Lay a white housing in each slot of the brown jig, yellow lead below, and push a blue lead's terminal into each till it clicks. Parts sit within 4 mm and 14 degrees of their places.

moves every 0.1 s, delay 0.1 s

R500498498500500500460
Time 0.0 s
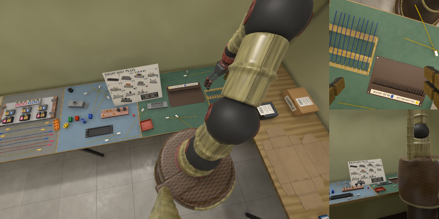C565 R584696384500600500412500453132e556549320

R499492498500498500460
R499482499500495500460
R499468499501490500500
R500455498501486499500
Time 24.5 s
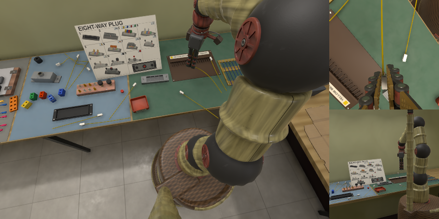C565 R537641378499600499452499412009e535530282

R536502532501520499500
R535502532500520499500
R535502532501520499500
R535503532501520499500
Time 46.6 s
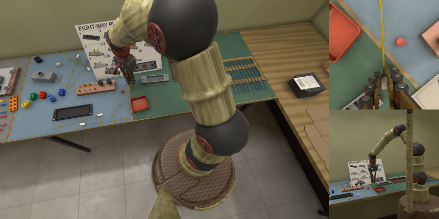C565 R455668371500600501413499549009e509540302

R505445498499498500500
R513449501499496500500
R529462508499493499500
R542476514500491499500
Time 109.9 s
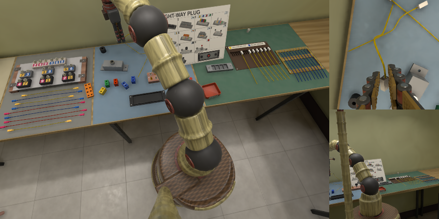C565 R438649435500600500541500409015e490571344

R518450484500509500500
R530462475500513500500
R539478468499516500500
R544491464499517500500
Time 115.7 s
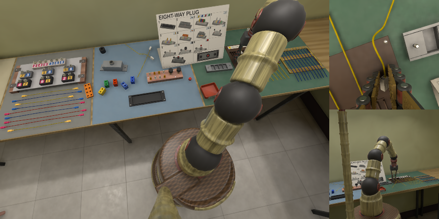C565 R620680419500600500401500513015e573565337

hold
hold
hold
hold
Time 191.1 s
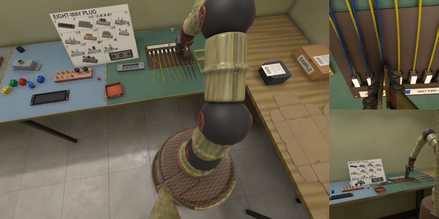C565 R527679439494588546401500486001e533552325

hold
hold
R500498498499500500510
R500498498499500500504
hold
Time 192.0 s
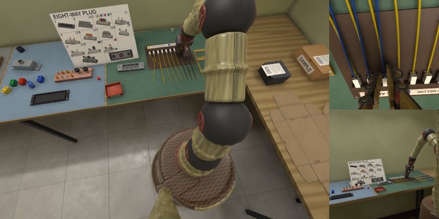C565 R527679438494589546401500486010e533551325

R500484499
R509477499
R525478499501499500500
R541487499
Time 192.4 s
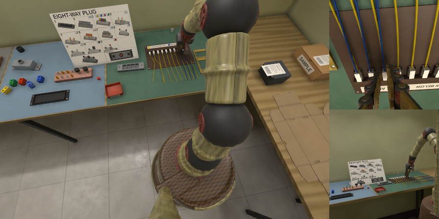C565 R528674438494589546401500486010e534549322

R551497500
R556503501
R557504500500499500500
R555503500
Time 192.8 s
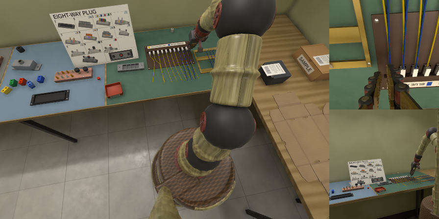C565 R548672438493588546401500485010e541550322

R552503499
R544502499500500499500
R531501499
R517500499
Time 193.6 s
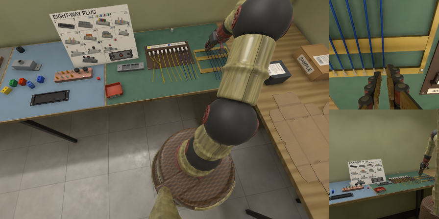C565 R574674438492588546401500483010e552554324

R499503499
R499507499
R499510498
R499509498
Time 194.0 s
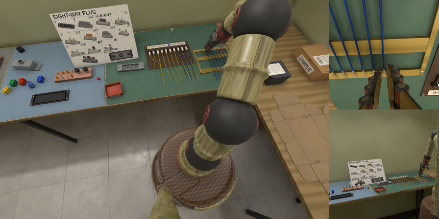C565 R573676438492588546401500484010e552555325

R499508498
R500506499
hold
R500500499
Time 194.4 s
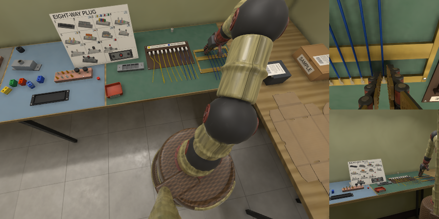C565 R573680438492588546401500484010e553556326

hold
R500500499500500500490
hold
hold
hold
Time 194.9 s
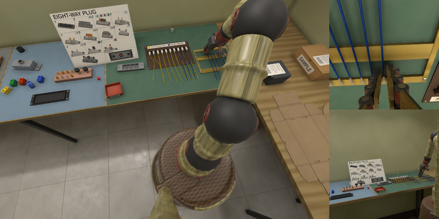C565 R573680438492588546401500484008e553556326

hold
hold
hold
hold
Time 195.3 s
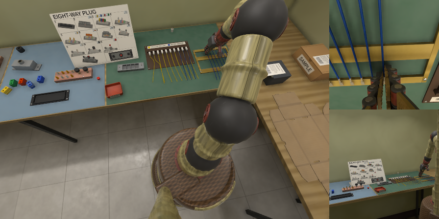C565 R573680438492588546401500484001e553557326

hold
hold
hold
hold
R500490499
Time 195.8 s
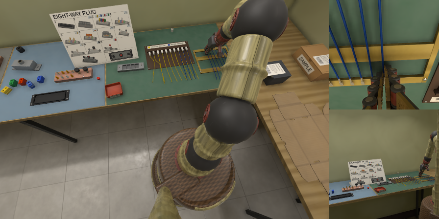C565 R573680438492588546401500484001e553557326

R499479499
R499463499
R497453498
R492448496
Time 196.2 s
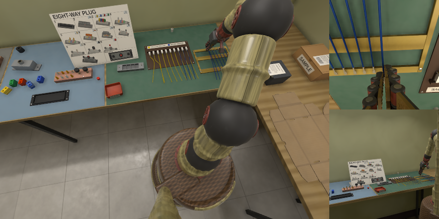C565 R573671438492588546401500484001e552553323

R484449494
R471458490
R460468487
R453481485
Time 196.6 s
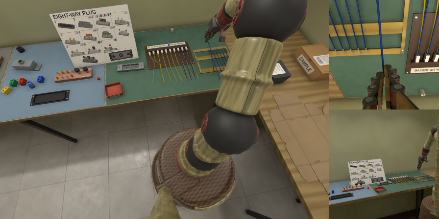C565 R564652436493588546401500484001e547545314

R450491483
R448498483
R448501483500501501500
R448506484
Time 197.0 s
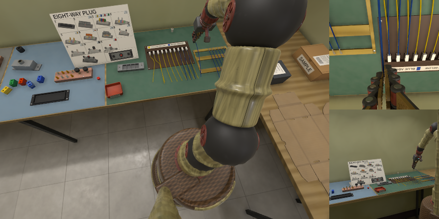C565 R544649430493588546401501484001e539540306

R450513486
R459525493
R470536500
R483542506
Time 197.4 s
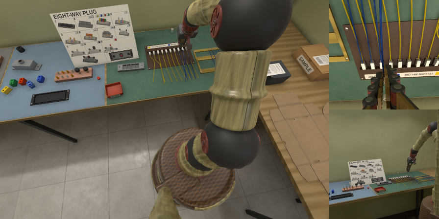C565 R525657426493588546401501485001e534540305

R493541509500500500500
R500532508
R501523506
R501516503
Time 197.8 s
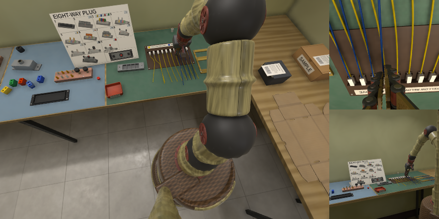C565 R522673429493589546401500485001e532546314

R500513502
R500507501
hold
hold
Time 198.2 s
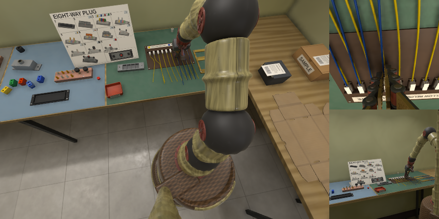C565 R522678430493588546401500485001e531549318

hold
R499499500
R498499501
R497500501
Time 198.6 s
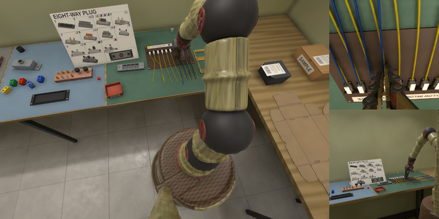C565 R522678431493589546401500485001e531549319

R498500501
R499500502
R500499502
R500498502
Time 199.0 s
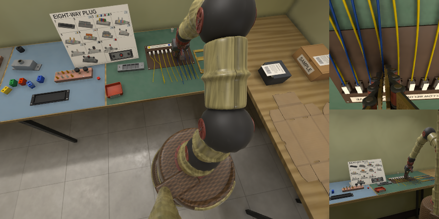C565 R521679432493589546401500485001e531550320

R499498502
R499498503
R499498503
hold
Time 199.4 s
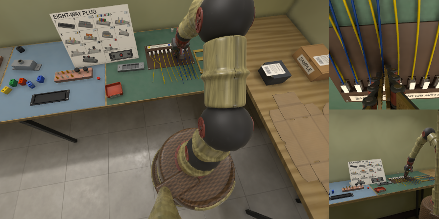C565 R521679433493589546401500485001e531550321

hold
hold
R499498502
R499498506
R498498508
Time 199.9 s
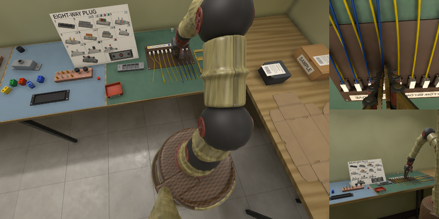C565 R521678434493588546401500485001e531550322

R498498508
R498497507501501500500
R499497507502501501500
R499496507503500501500
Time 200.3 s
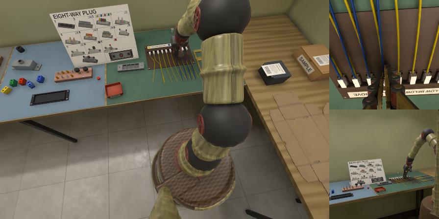C565 R520679437494589546401500486001e530551324

R499496509
R498495511504500500500
R498495512
hold
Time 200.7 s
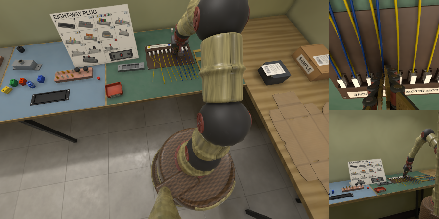C565 R520679439493588546401500486001e530552326

hold
R499496508503500501500
R500497504502500500500
R500498501501500500500
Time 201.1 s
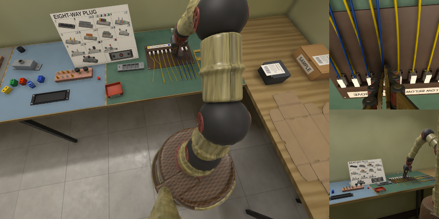C565 R520679439493589546401500486001e530552326

R500498499
R501498497
R501499497
R501498497
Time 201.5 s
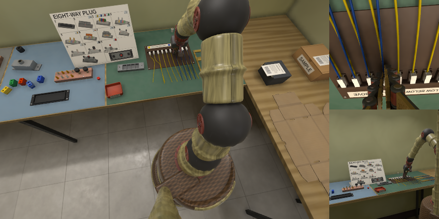C565 R520679438494588547401500486001e530552324

hold
R500498498
hold
R500499498499500500510
R500499498499500500504
hold
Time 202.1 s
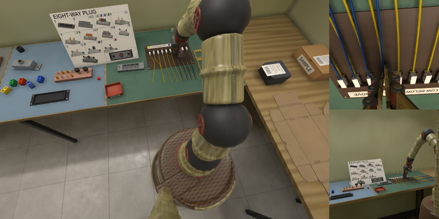C565 R520679437493588547401500486001e530551324

hold
hold
hold
R500497499
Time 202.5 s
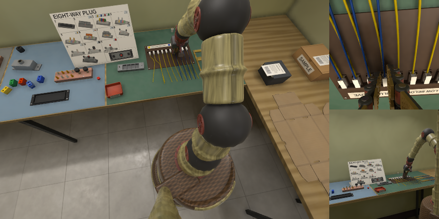C565 R520679437493588546401500486010e530551324

R500488499
R503479499
R517476500
R534482501500499500500
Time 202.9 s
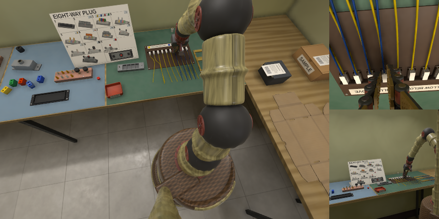C565 R521675437493588546401500486010e531550322

R548491502
R555499502500499500500
R557503502
R558503502
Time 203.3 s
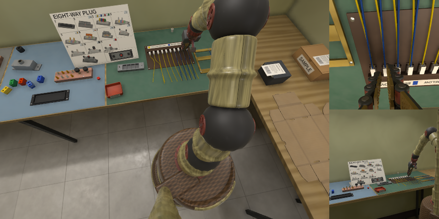C565 R538671438492589546401500485010e538549321

R557502502
R557502501501499499500
R554502501
R549502501
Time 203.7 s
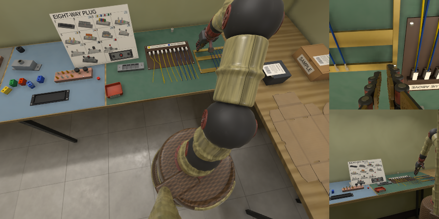C565 R562673439492588546401500483010e547552323

R537501501
R525500500
R511499499
hold
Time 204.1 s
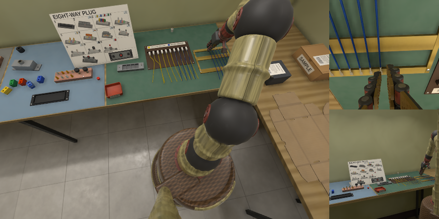C565 R578674439492588546401500483010e554555325

hold
R500498499
R500499499
R500502499
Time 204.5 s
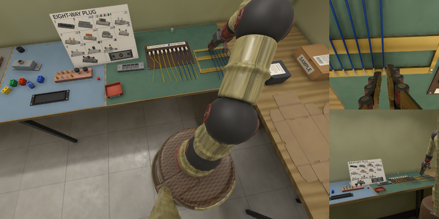C565 R579674439492588546401500483010e554555325

R499506498
R499509498
R499509498
R499508499500500500500
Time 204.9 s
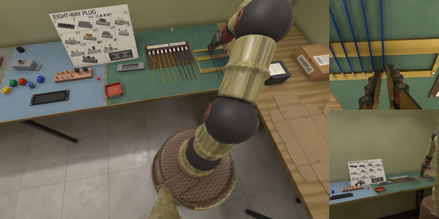C565 R579677439492588546401500483010e555556326

R499506499
R500503499
R500500499
hold
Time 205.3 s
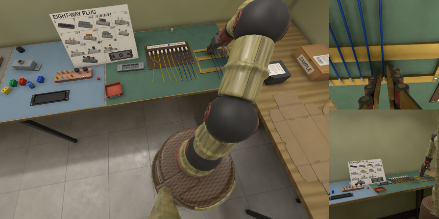C565 R579680439492588546401500483010e555558327

R500500499500500500490
hold
hold
hold
hold
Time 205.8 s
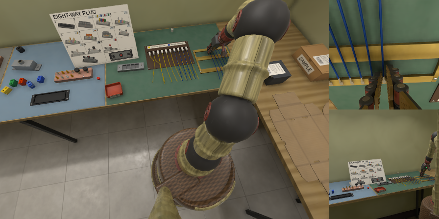C565 R579680439492588546401500483005e555558327

hold
hold
hold
hold
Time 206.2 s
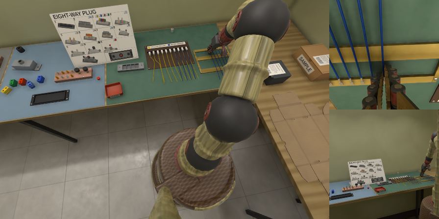C565 R579680439492588546401500483001e555558327

hold
hold
hold
R500490498
R500478498
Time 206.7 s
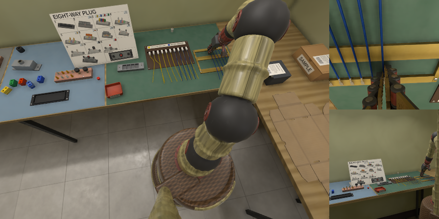C565 R579680439492588546401500483001e555558327

R499462499
R497453498
R491448497
R483450494
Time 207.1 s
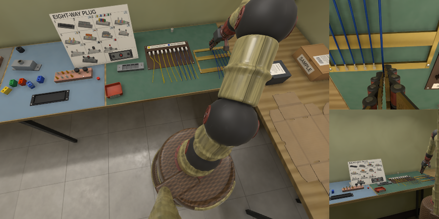C565 R578668439492588546401500483001e553552322

R470458491
R460468488
R452482485
R449491484
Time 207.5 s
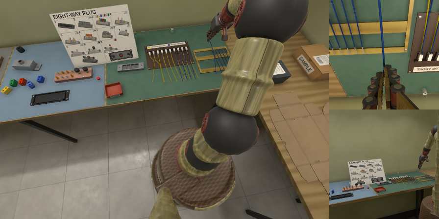C565 R567651436493588546401500484001e546544313

R447498483
R447499484500501501500
R447499484
R447500484
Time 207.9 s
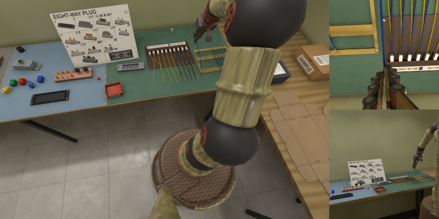C565 R546649430493588546401501484001e539540305

R448505485
R450512488
R458525494
R468536500
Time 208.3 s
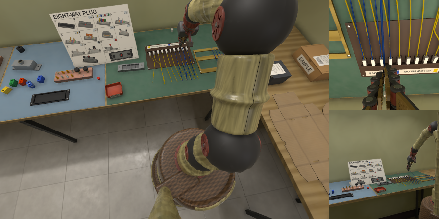C565 R524652425493588547401501485001e533539302

R482542506
R493540509
R500533508
R501524506
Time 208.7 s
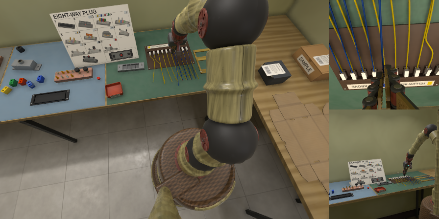C565 R515668427493589546401500485001e530545311

R501517504500501500500
R500513502
R500507501
hold
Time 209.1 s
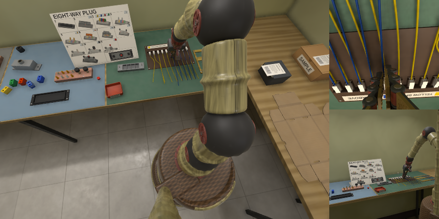C565 R515677429493589546401500485001e529549317

hold
hold
R499499500
R498499501
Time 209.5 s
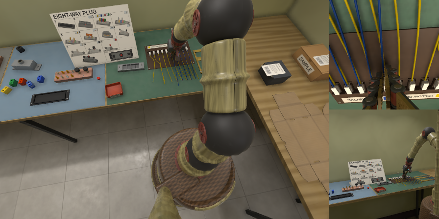C565 R515678429493589546401500485001e529549318

R498500501
R499500501
R500500502
R500499503
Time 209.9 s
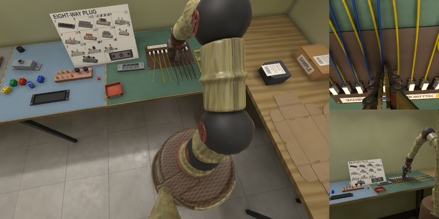C565 R514678430493589546401500485001e529549319

R500499503
R499498502
R499498502
R499497503
